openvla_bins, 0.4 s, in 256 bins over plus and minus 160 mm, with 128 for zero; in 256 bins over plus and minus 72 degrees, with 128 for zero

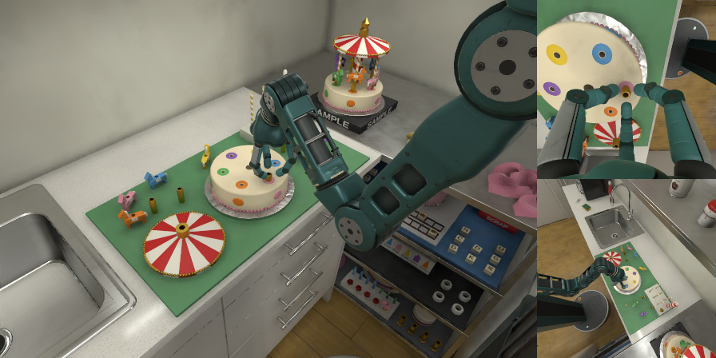R 4 -24 842, -3 75 66, 27 64 -72, 26, tips 0 -21 152, 19 11 153, -19 11 153. Base. Camera 654, 2 -75 -66

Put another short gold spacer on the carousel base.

171 111 156 128 145 142 49 128 128 128 128 128 128 128 128 128 128 128 128
